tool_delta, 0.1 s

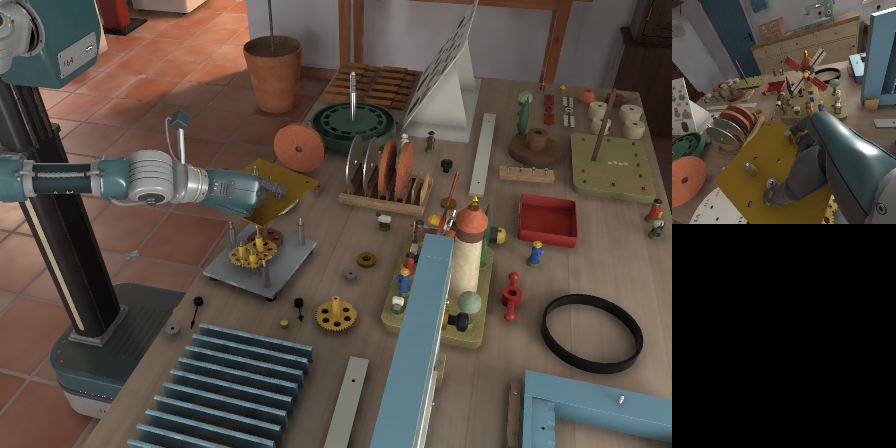R -158 625 911, 24 60 76, 95 0 -31, 58, tips 13 -3 125, 13 96 126, 6 45 63, -10 43 56, -22 42 51. Base. Camera 1622, -1 62 79, 100 2 0

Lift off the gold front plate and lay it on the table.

R508506509489501508485t507529501i502475501m500500500r500500500l500500500 B500500500
